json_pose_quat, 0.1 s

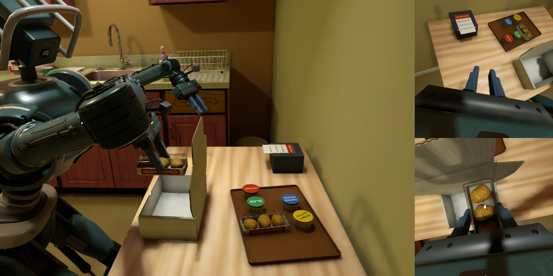R 344 -124 214, 36 -10 -93, -26 -97 1, 56. L 509 262 221, 48 -48 -73, -71 -71 0, 22. Base. Camera 348 -878 588, 14 91 -39, 98 -17 -4
{"right": {"position": [0.344, -0.124, 0.214], "rotation": [0.027, 0.974, -0.128, 0.186], "gripper": 0.056}, "left": {"position": [0.509, 0.262, 0.221], "rotation": [0.141, 0.859, -0.357, 0.340], "gripper": 0.022}, "base": [0.000, 0.000, 0.000]}

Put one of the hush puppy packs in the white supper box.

{"right": {"position": [0.347, -0.123, 0.159], "rotation": [0.028, 0.973, -0.132, 0.187], "gripper": 0.053}}
